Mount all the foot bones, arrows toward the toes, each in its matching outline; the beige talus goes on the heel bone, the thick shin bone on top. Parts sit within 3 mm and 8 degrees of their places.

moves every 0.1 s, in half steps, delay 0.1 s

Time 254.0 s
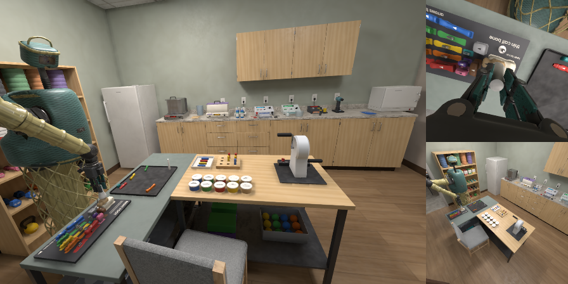C519 R325638479500600500516500599023e293493403

R501510502
R501510502
R499508503
hold
R500498500
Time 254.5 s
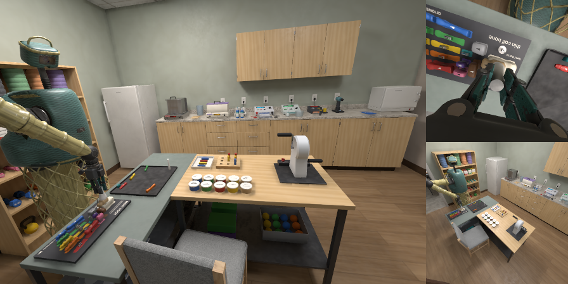C519 R326640480500600499516501599023e295495404

hold
hold
R499500503
hold
hold
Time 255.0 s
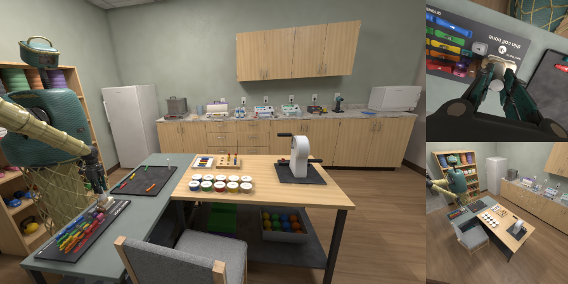C519 R326640480500600500516500599023e295495403

R500500500500500500511
hold
hold
hold
R499494503
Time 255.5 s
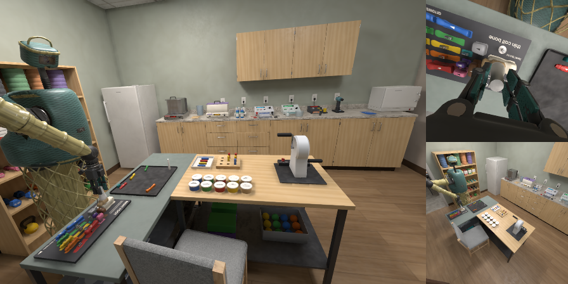C519 R326640480500600499516501599034e295495404

R499480503
R501464502
R502454504
R506450513
R519456533
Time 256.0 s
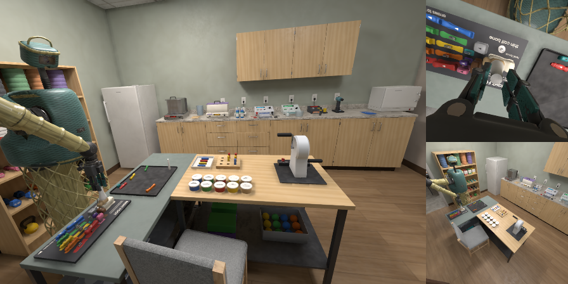C519 R326633480500600500516500599034e291490403

R530468557
R542478577501498502500
R549486590
R550490593500498500500
R550494593
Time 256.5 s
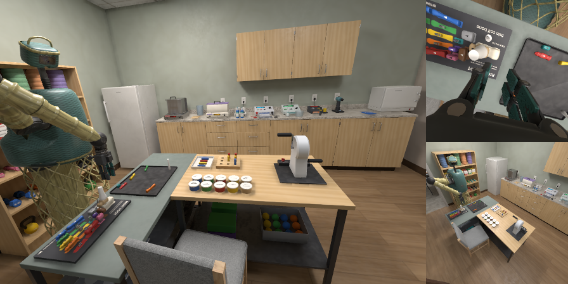C519 R335625496500600500515500599034e304483416

R550498593502498499500
R550498593502496499495
R549500592
R550500593502498499500e556514573
R550500593502498499500e551520568
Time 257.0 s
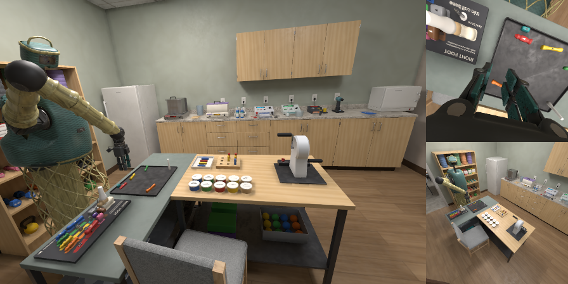C519 R349624522500600499513501599030e324483439

R552500593
R551500591502498499500
R549500592
R549500592501498497500
R550500593501496497500
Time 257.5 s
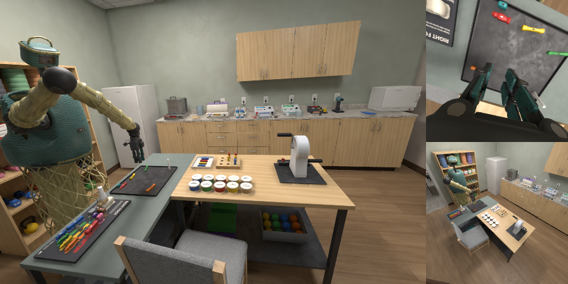C519 R363624547499600500511500599029e337488460

R552500593
R551500591
R549504592502498499500
R549508592
R549516592500498500500
